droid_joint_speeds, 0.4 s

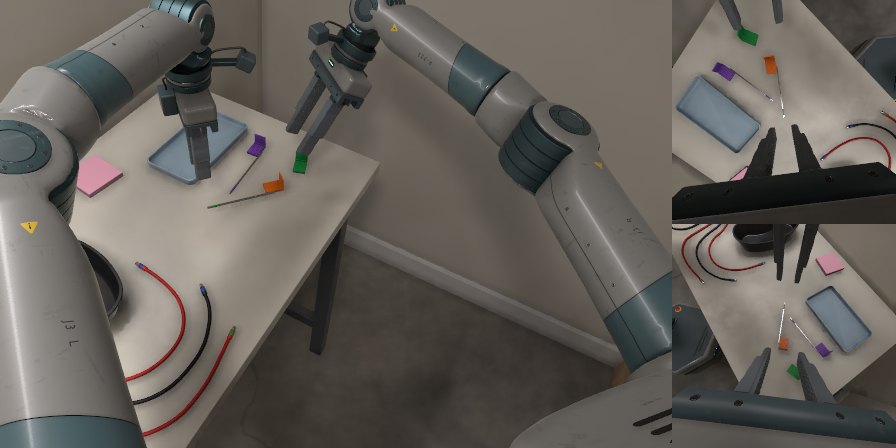R joints 90 12 -78 42 -75 86 -65, 801 -53 117, -4 45 -89, 100 8 0, 49. L joints 103 14 -109 55 109 -85 133, 774 129 112, 0 0 -100, -100 -8 0, 29. Torso joints 612. Camera 95 177 757, 59 -27 -76, -31 -95 10

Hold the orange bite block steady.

[0.00, 0.01, 0.00, 0.02, 0.00, 0.00, 0.01, 0.60, 0.01, 0.00, 0.01, 0.01, 0.00, -0.01, 0.01, 0.78, 0.000]
